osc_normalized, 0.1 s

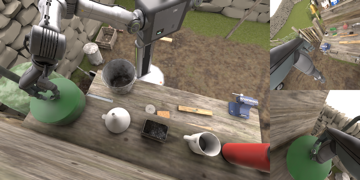R 424 -825 650, 19 -10 -98, -37 -93 2, 17, tips 18 31 148, 18 80 149, 8 52 89, -12 48 79, -26 47 71. L 449 406 684, 0 0 -100, -100 0 0, 114, tips 18 13 147, 25 -124 148, 5 -124 149, -15 -125 145, -33 -123 122. Camera 738 -604 1109, -35 19 -92, 48 87 -1

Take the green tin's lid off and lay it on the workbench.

[-0.002, 0.001, -0.014, 0.000, 0.000, 0.000, 0.69, 0.000, 0.000, 0.000, 0.000, 0.000, 0.000, 0.000, 0.000, 0.000, 0.000, 0.000, 0.000, 0.000, 0.000, 0.000, 0.000, 0.000, 0.000, 0.000, 0.000, 0.000, -1.00, 0.000, 0.000, 0.000, 0.000, 0.000, 0.000, 0.000, 0.000, 0.000, 0.000, 0.000, 0.000, 0.000, 0.000, 0.000]
